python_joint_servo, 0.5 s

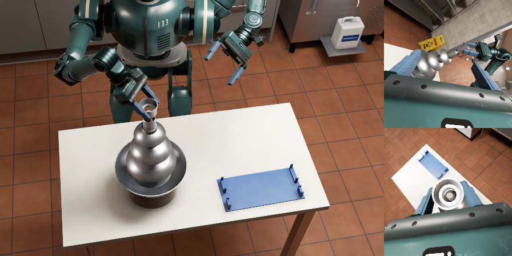R joints 93 5 -41 66 -102 94 -10, 556 45 1218, 25 63 -74, 93 -38 -1, 56. L joints 31 147 -23 135 -128 -22 126, 393 262 1232, 82 -52 -25, -22 -69 69, 110. Torso joints 358. Base. Camera 1576 140 2470, -60 2 -80, -2 100 4
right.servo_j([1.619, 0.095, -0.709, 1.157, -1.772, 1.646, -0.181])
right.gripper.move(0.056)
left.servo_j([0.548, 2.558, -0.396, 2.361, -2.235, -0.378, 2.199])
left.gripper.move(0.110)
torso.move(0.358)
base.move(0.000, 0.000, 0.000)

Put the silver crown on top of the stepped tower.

right.servo_j([1.564, 0.116, -0.723, 1.215, -1.782, 1.621, -0.173])
right.gripper.move(0.046)
